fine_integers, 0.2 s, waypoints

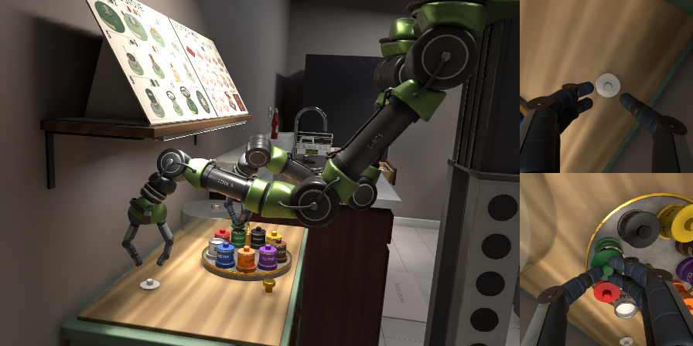R 538 -85 109, 0 0 -100, -85 53 0, 5, tips 0 -12 144, 12 11 146, -12 9 146. L 685 222 86, -9 9 -99, 94 32 -6, 33, tips 0 26 145, 12 -24 147, -12 -25 147. Base. Camera 294 1088 477, 15 -97 -18, -99 -16 5
53762,-8489,10932,15177,-27498,-70,497,0,-1216,14434,1152,1118,14599,-1151,865,14614,68518,22223,8636,-17544,-24446,-331,3312,0,2578,14547,1152,-2433,14665,-1152,-2454,14691,0,0,0

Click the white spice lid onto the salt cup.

53734,-8506,10913,15179,-27503,-93,0,0,-317,14065,1152,560,14409,-1151,258,14372,68678,22346,8379,-17564,-24477,-391,3313,0,2571,14551,1151,-2474,14659,-1151,-2515,14695,-9,4,2
